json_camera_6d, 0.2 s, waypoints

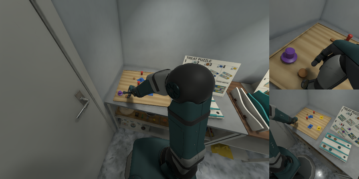R -55 43 776, -39 58 71, 4 -76 65, 24, tips 15 19 124, 16 74 125, 6 44 74. Base. Camera 678, 0 -65 -76
{"arm": {"position": [-0.055, 0.043, 0.776], "rotation": [-0.920, -0.282, -0.271, 0.044, -0.762, 0.646], "gripper": 0.024, "thumb": [0.015, 0.019, 0.124], "index": [0.016, 0.074, 0.125], "middle": [0.006, 0.044, 0.074]}, "base": [0.000, 0.000, 0.000]}

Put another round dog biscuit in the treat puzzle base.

{"arm": {"position": [-0.069, 0.052, 0.806], "rotation": [-0.920, -0.275, -0.278, 0.033, -0.764, 0.645], "gripper": 0.025, "thumb": [0.015, 0.019, 0.124], "index": [0.016, 0.074, 0.125], "middle": [0.006, 0.044, 0.074]}, "base": [0.000, 0.000, 0.000]}
